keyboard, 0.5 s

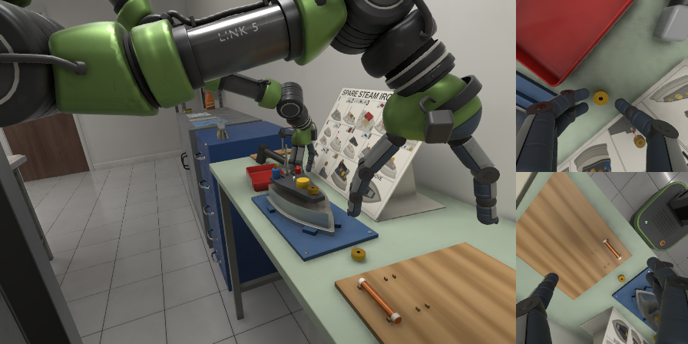R 181 171 300, 0 100 0, -94 0 33, 126, tips 0 -72 145, 12 71 147, -12 71 146. L 123 307 818, -1 100 0, 63 0 78, 36, tips 0 27 145, 12 -26 146, -12 -26 147. Base. Camera 344, -3 35 94, 100 8 0

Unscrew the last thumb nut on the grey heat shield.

R> x1 L> d4 r97 s20 e9 l1
